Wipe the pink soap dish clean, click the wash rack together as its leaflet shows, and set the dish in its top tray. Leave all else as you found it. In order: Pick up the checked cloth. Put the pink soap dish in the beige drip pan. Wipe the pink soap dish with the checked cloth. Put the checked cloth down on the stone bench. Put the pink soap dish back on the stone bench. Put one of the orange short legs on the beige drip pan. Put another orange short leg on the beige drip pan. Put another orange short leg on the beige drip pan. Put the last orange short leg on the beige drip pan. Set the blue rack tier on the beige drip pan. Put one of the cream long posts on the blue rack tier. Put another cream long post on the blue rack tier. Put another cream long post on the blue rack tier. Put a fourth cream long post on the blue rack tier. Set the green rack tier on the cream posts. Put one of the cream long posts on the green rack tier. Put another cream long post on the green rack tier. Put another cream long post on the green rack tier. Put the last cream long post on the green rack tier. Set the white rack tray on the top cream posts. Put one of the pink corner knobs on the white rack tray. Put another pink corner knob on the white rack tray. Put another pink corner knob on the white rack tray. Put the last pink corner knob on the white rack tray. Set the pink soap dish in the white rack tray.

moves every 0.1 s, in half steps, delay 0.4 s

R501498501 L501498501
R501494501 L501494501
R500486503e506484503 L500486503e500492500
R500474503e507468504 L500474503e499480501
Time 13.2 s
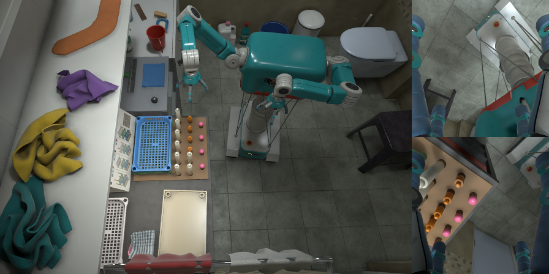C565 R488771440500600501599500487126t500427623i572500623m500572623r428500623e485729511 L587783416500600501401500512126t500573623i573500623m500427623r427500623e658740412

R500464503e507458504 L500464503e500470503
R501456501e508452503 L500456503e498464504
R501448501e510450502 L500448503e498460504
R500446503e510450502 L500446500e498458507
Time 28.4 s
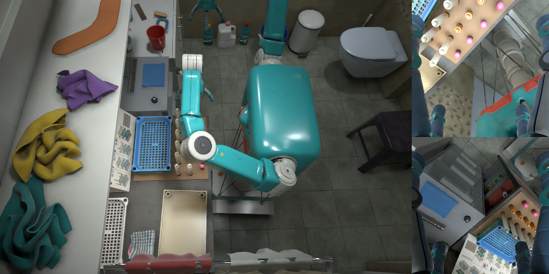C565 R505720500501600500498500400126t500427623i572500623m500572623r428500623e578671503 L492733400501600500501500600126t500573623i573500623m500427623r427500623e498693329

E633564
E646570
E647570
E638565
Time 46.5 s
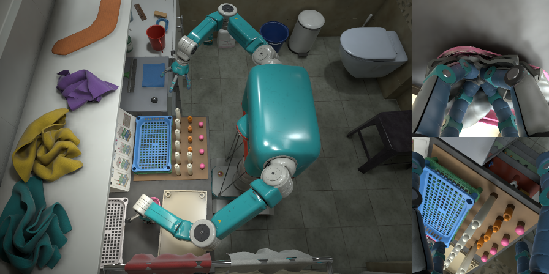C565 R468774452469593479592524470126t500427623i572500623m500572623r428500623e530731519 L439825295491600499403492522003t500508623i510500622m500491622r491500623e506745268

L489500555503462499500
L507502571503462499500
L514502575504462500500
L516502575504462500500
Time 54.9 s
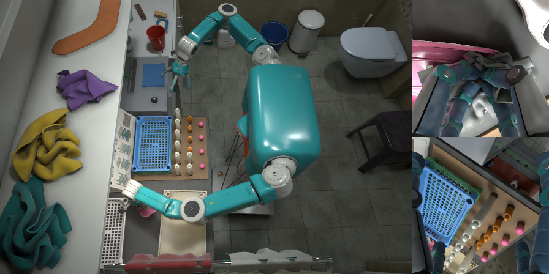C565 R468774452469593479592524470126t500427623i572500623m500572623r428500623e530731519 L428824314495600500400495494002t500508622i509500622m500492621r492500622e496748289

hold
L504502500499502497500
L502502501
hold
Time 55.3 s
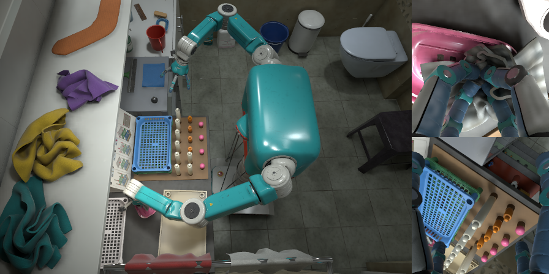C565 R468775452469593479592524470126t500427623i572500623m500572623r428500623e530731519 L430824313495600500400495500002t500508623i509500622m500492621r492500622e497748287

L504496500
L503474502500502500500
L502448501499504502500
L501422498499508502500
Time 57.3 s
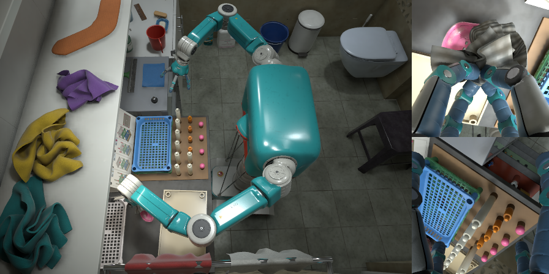C565 R468775452469593479592524470126t500427623i572500623m500572623r428500623e530731519 L435784306492600500413493548002t500508623i509500622m500492621r492500622e502726270

hold
hold
hold
hold
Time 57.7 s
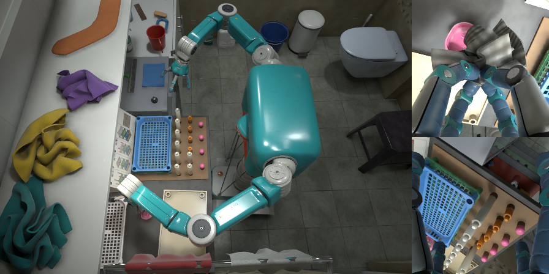C565 R468774452469593479592524470126t500427623i572500623m500572623r428500623e530731519 L435784306492600500413493548002t500508623i509500622m500492621r492500622e502725270

Lm500539459
hold
hold
hold
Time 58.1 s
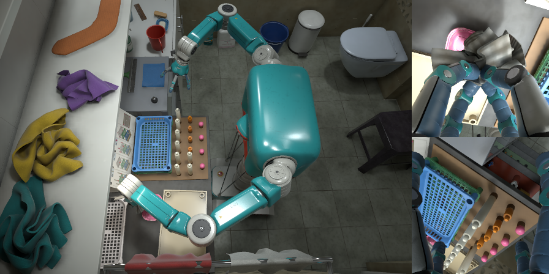C565 R468774452469593479592524470126t500427623i572500623m500572623r428500623e530731519 L435784306492600500413493548002t500508623i509500622m500492621r492500622e502725270

hold
hold
hold
hold
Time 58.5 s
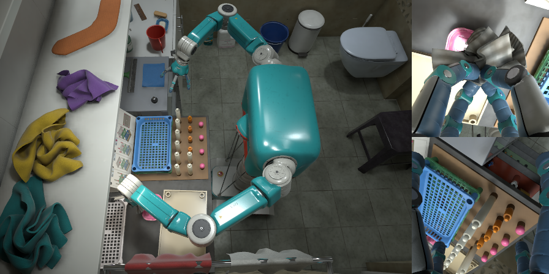C565 R468774452469593479592524470126t500427623i572500623m500572623r428500623e530731519 L435784306492600500413493548002t500508623i509500622m500492621r492500622e502725270

hold
hold
hold
hold
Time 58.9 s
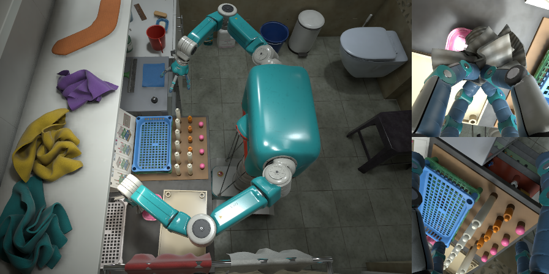C565 R468775452469593479592524470126t500427623i572500623m500572623r428500623e530731519 L435784306492600500413493548002t500508623i509500622m500492621r492500622e502726270

hold
hold
hold
hold
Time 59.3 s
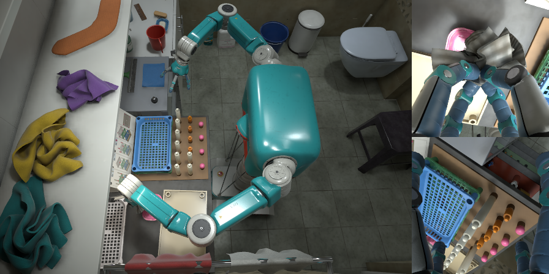C565 R468775452469593479592524470126t500427623i572500623m500572623r428500623e530731519 L435784306492600500413493548002t500508623i509500622m500492621r492500622e502726270

hold
hold
hold
hold
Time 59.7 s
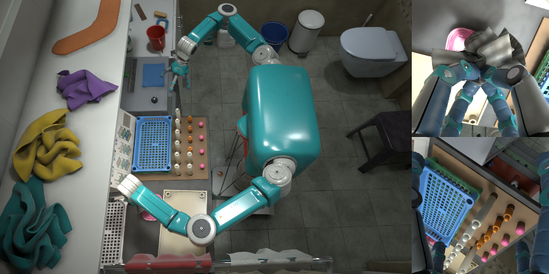C565 R468775452469593479592524470126t500427623i572500623m500572623r428500623e530731519 L435784306492600500413493548002t500508623i509500622m500492621r492500622e502726270

hold
hold
hold
hold
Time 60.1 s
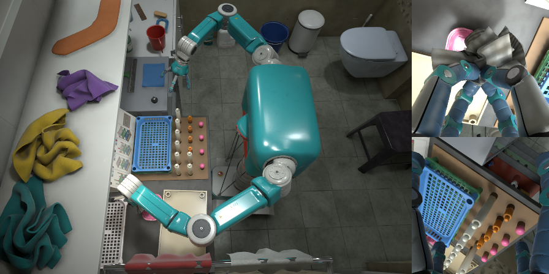C565 R468775452469593479592524470126t500427623i572500623m500572623r428500623e530731519 L435784306492600500413493548002t500508623i509500622m500492621r492500622e502726270

hold
hold
hold
hold
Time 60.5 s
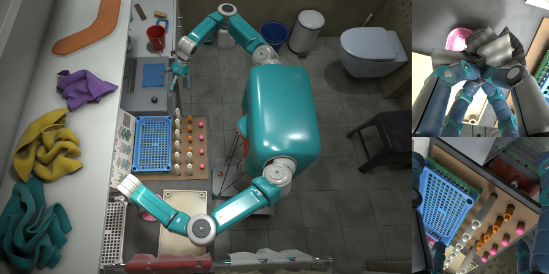C565 R468775452469593479592524470126t500427623i572500623m500572623r428500623e530731519 L435784306492600500413493548002t500508623i509500622m500492621r492500622e502726270

hold
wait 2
L503498495497500501500
L511500476490500496500
L520506454484500492500
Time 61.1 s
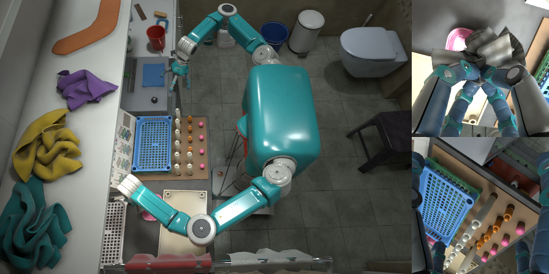C565 R468775452469593479592524470126t500427623i572500623m500572623r428500623e530731519 L435784306492600500413493548002t500508623i509500622m500492621r492500622e502726270

L525526442480500490500
L524548444481500488500
L514568464493500493500
L505582489504500498500
L503588499507500500500
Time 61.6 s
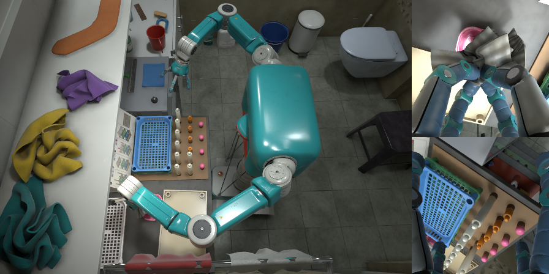C565 R468775452469593479592524470126t500427623i572500623m500572623r428500623e530731519 L436784302494600495412497548002t500508623i509500622m500492621r492500622e503725269

L501586503508500503500
L500572507511500505500
L501562513513502506500
L500552514512502508500
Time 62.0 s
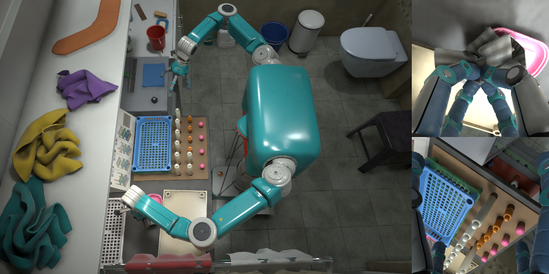C565 R468775452469593479592524470126t500427623i572500623m500572623r428500623e530731519 L440799293500599487412506548002t500508622i509500622m500492621r492500622e504731268

L500544514509500508500
L502524508
L502506501502500501500
hold
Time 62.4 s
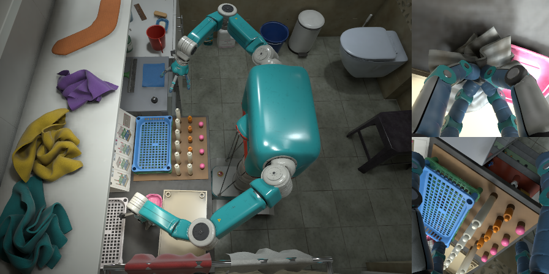C565 R468775452469593479592524470126t500427623i572500623m500572623r428500623e530731519 L440816294498600495412500548002t500508622i509500622m500492621r492500622e504741269

hold
L503502499
L501502498
L494502494
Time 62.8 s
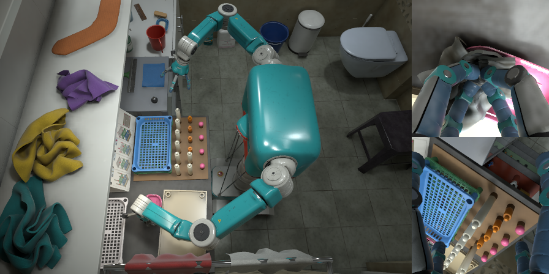C565 R468774452469593479592524470126t500427623i572500623m500572623r428500623e530731519 L440822296494600499412495548002t500508622i509500622m500492621r492500622e505744269

L487502487
L480502480
L475502487
L480502516
L487502527
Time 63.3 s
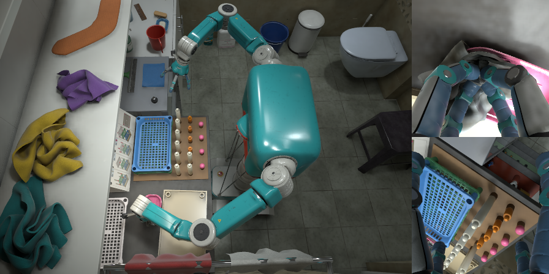C565 R468774452469593479592524470126t500427623i572500623m500572623r428500623e530731519 L439822296494600499412495548002t500508622i509500622m500492621r492500622e505744269

L495502492
L509502456
L532502457
L535504475
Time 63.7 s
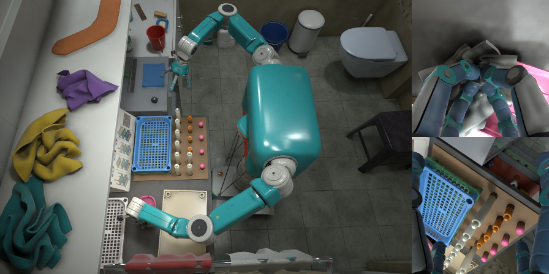C565 R468774452469593479592524470126t500427623i572500623m500572623r428500623e530731519 L435822294494600499412495548002t500508622i509500622m500492621r492500622e502745274

L494502494
L459500512
L457500534
L472500537
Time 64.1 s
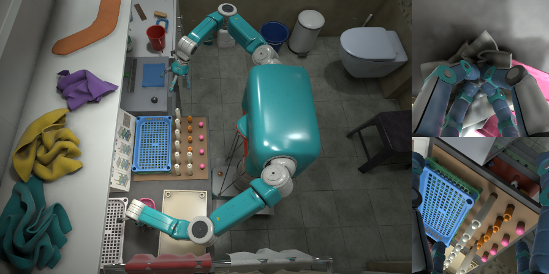C565 R468774452469593479592524470126t500427623i572500623m500572623r428500623e530731519 L436822291494600499412495548002t500508623i509500622m500492621r492500622e505745270

L493500503
L505502482
L505502515
L506500558
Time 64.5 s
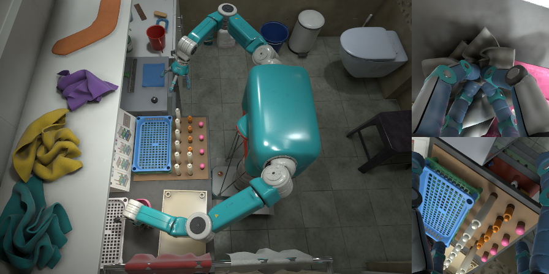C565 R468775452469593479592524470126t500427623i572500623m500572623r428500623e530731519 L431822293494600499412495548002t500508622i509500622m500492621r492500622e501746276

L510502580
L513502572
L514498556
L512498541
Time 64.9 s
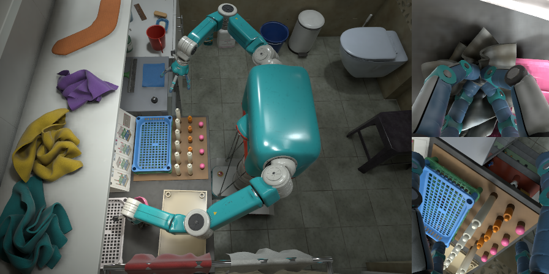C565 R468774452469593479592524470126t500427623i572500623m500572623r428500623e530731519 L430822295494600499412495548002t500508623i509500622m500492621r492500622e500746278

L506498520
hold
hold
L502474497
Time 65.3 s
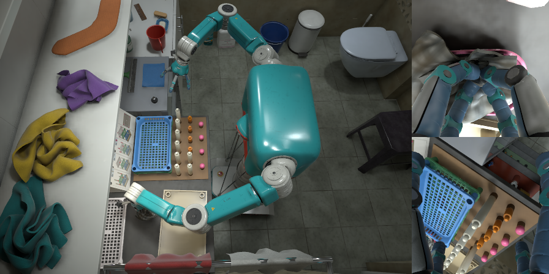C565 R468774452469593479592524470126t500427623i572500623m500572623r428500623e530731519 L432823310494600499412495548002t500508623i509500622m500492621r492500622e498746282

L502450489
L501436479498500499500
L505434470495500497500
L508436462492500495500
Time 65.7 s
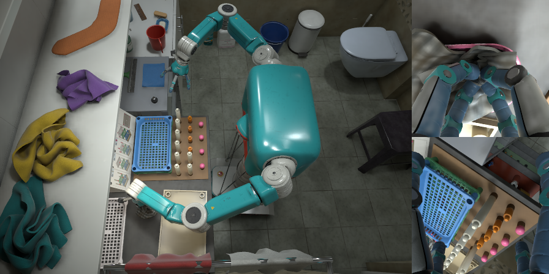C565 R468774452469593479592524470126t500427623i572500623m500572623r428500623e530731519 L433823313494600499412495548002t500508623i509500622m500492621r492500622e498746283

L510444454489500495500
L509442453487500494500
L507436459487500494500
L505432474486500496500
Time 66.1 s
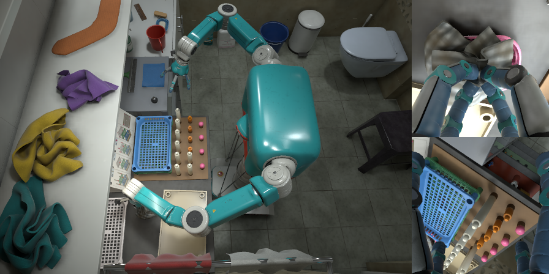C565 R468774452469593479592524470126t500427623i572500623m500572623r428500623e530731519 L433811308495600497412497548002t500508623i509500622m500492621r492500622e499739278

L504428483487500499500
L504434490489500498500
L503446492491500499500
L502468497
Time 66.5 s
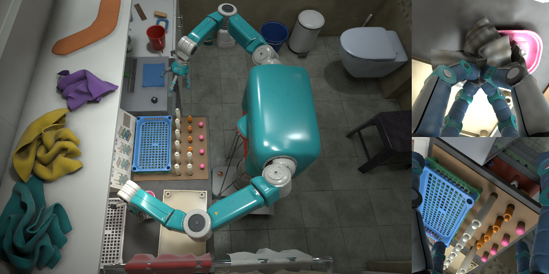C565 R468774452469593479592524470126t500427623i572500623m500572623r428500623e530731519 L435798299499599489412505548002t500508622i509500622m500492621r492500622e500732275

hold
hold
hold
hold
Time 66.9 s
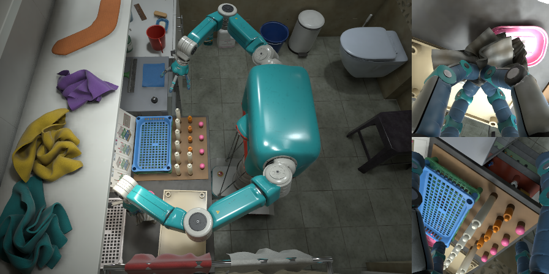C565 R468774452469593479592524470126t500427623i572500623m500572623r428500623e530731519 L435785296501598481412510547002t500508622i509500622m500492621r492500622e499725275

hold
hold
hold
hold
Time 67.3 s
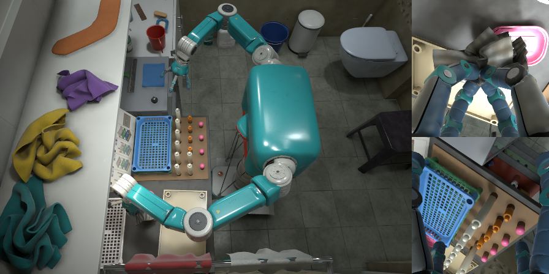C565 R468775452469593479592524470126t500427623i572500623m500572623r428500623e530731519 L435783296501598480412510547002t500508622i509500622m500492621r492500622e499724275

hold
hold
hold
hold
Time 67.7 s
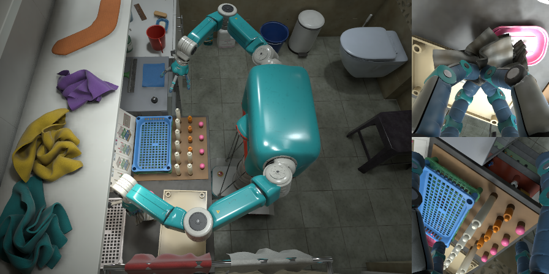C565 R468774452469593479592524470126t500427623i572500623m500572623r428500623e530731519 L435783296501598480412510547002t500508622i509500622m500492621r492500622e499724275

hold
hold
hold
hold
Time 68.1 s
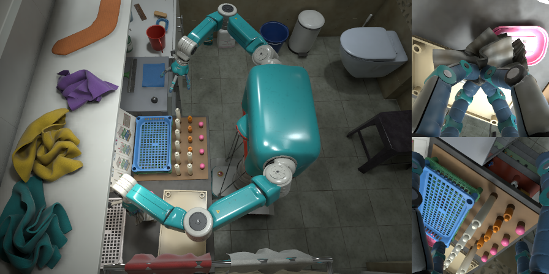C565 R468775452469593479592524470126t500427623i572500623m500572623r428500623e530731519 L435783296501598480412510547002t500508622i509500622m500492621r492500622e499724275

hold
hold
hold
hold
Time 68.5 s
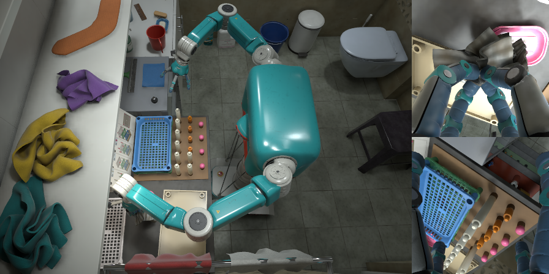C565 R468775452469593479592524470126t500427623i572500623m500572623r428500623e530731519 L435783296501598480412510547002t500508622i509500622m500492621r492500622e499724275

hold
hold
hold
hold
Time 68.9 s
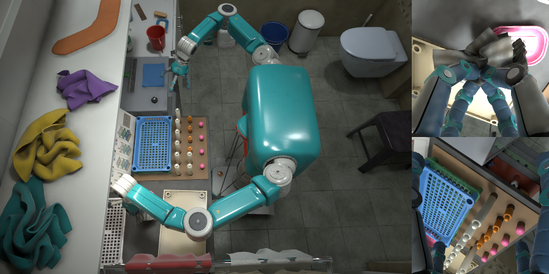C565 R468775452469593479592524470126t500427623i572500623m500572623r428500623e530731519 L435783296501598480412510547002t500508622i509500622m500492621r492500622e499724275

hold
hold
hold
hold
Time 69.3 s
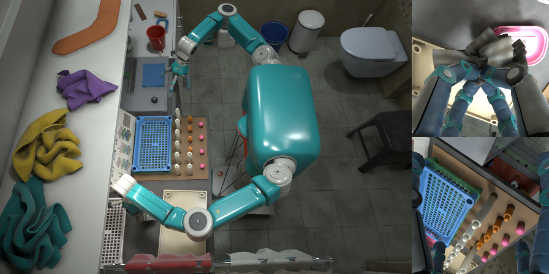C565 R468775452469593479592524470126t500427623i572500623m500572623r428500623e530731519 L435783296501598480412510547002t500508622i509500622m500492621r492500622e499724275

hold
hold
hold
hold
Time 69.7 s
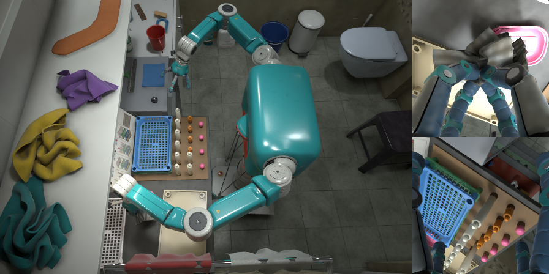C565 R468775452469593479592524470126t500427623i572500623m500572623r428500623e530731519 L435783296501598480412510547002t500508622i509500622m500492621r492500622e499724275

Re500502500 L502496501e500520500
Le501536498
Le500538500
Le501542503
Le498540506
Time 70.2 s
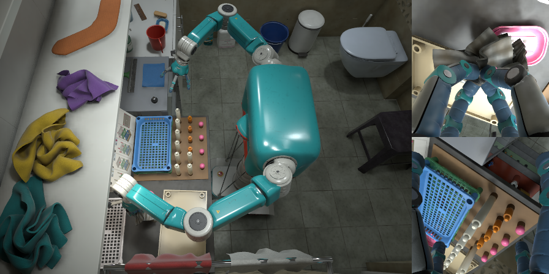C565 R468775452469593479592524470126t500427623i572500623m500572623r428500623e530731519 L435783296501598480412510547002t500508622i509500622m500492621r492500622e499724275

L501498498e500538507
Le498536511
Le500536512
hold
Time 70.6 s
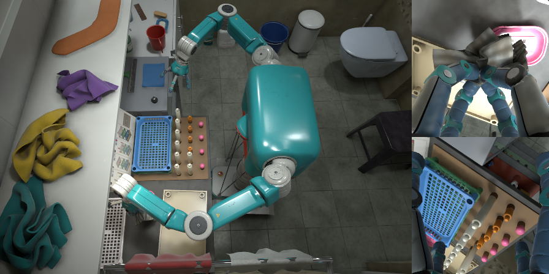C565 R468774452469593479592524470126t500427623i572500623m500572623r428500623e530732519 L435783296501598480412510547002t500508622i509500622m500492621r492500622e500732275

hold
hold
hold
hold
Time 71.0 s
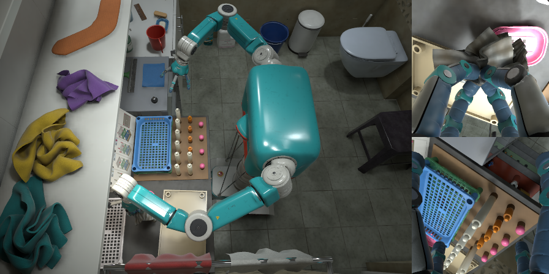C565 R468774452469593479592524470126t500427623i572500623m500572623r428500623e530732519 L435783296501598480412510547002t500508622i509500622m500492621r492500622e499740277

L509486513507502504500
L514476526515504510500e516494472
L520470536522504514500e520484461
L524468541527502517500e525490457
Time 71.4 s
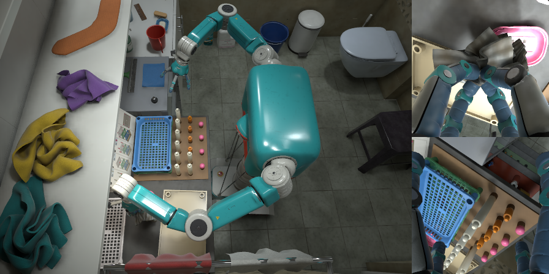C565 R468775452469593479592524470126t500427623i572500623m500572623r428500623e530732519 L435783296501598480412510547002t500508622i509500622m500492621r492500622e500741277

L525466547530502517500e526504462
L525464547530504517500
L525464547530504517500
L523466546529504518500
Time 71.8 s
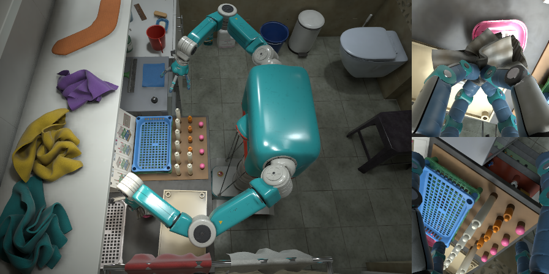C565 R468775452469593479592524470126t500427623i572500623m500572623r428500623e530732519 L437779302492599493413497549002t500508623i509500622m500492621r492500622e502739272

L523466546529504518500
L523466546530504517500
L524466548530504517500
L524466548530504517500
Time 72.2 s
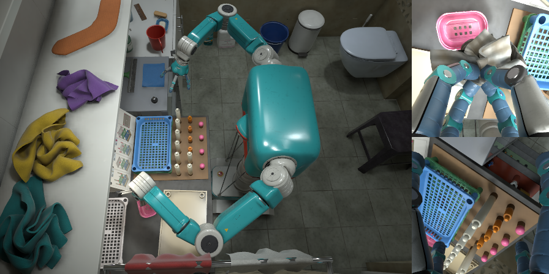C565 R468775452469593479592524470126t500427623i572500623m500572623r428500623e530732519 L442772313479597515416475548002t500508623i509500622m500492621r492500622e507740265

L526468552531504518500
L527472558530504519500
L528476563529504518500
L531478567529504518500
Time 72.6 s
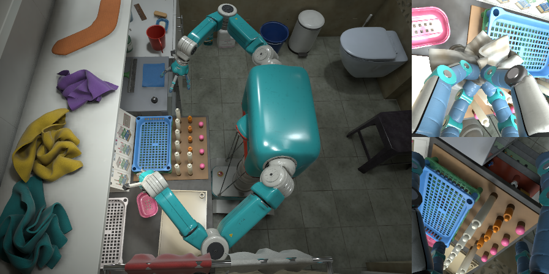C565 R468774452469593479592524470126t500427623i572500623m500572623r428500623e530732519 L446765324468588536422454542002t500508623i509500622m500492621r492500622e512744260

L531478570529504518500
L531478570530504517500
L532480573530504517500
L531480570529504518500
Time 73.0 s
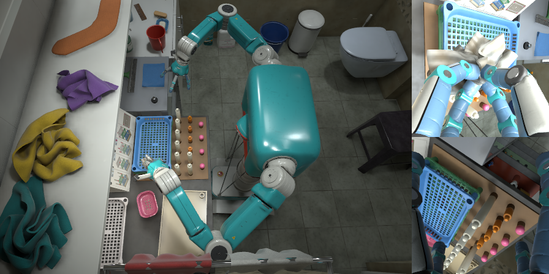C565 R468774452469593479592524470126t500427623i572500623m500572623r428500623e530732519 L452759338458572555431435532002t500508623i508500622m500492621r492500622e515750259

L527482558524504515500
L521486542519502512500
L511492524
L505496508503500502500m500538460
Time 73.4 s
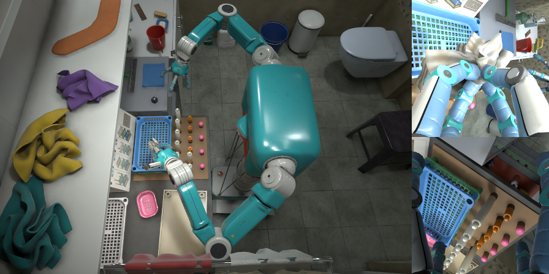C565 R468774452469593479592524470126t500427623i572500623m500572623r428500623e530732519 L458754354451553570441422518002t500508623i508500622m500492621r492500622e516759262

hold
hold
hold
hold
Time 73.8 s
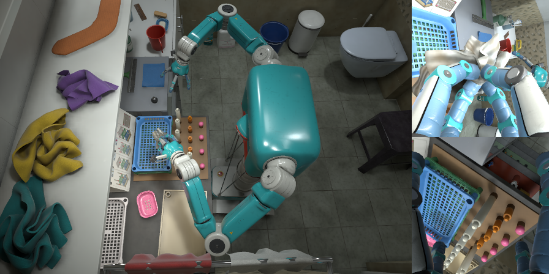C565 R468774452469593479592524470126t500427623i572500623m500572623r428500623e530732519 L461752362449541575446416510002t500508623i508500622m500492621r492500622e517766267

hold
L501498498
hold
hold
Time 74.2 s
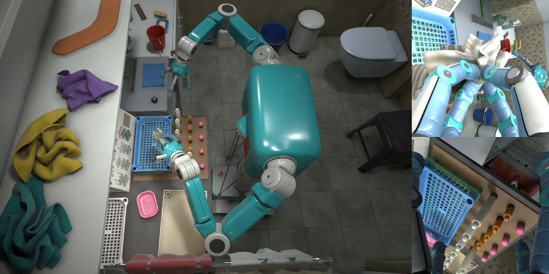C565 R468774452469593479592524470126t500427623i572500623m500572623r428500623e530732519 L461752362449541575446416509002t500508623i508500622m500492621r492500622e517766267

hold
hold
hold
hold
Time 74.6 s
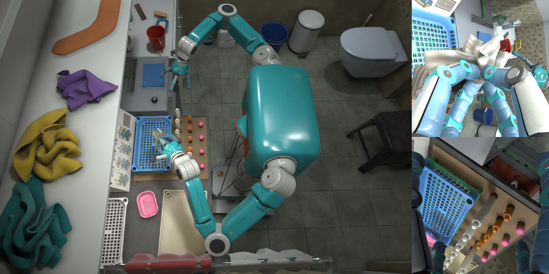C565 R468774452469593479592524470126t500427623i572500623m500572623r428500623e530732519 L461752362449541575446416509002t500508623i508500622m500492621r492500622e517766267

L502498501
hold
hold
hold
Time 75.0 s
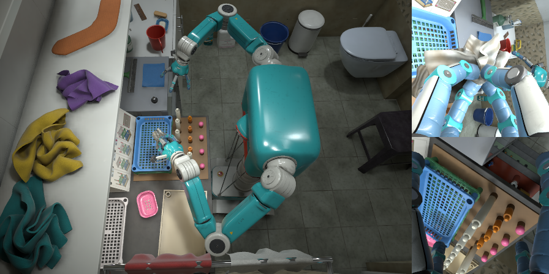C565 R468774452469593479592524470126t500427623i572500623m500572623r428500623e530732519 L461752362449541575446416509002t500508623i508500622m500492621r492500622e517766267

hold
hold
hold
hold
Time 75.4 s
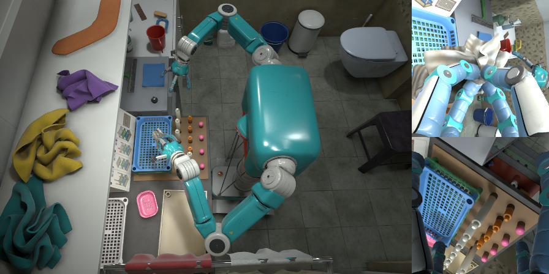C565 R468774452469593479592524470126t500427623i572500623m500572623r428500623e530732519 L461752362449541575446416509002t500508623i508500622m500492621r492500622e517767267

hold
hold
hold
hold
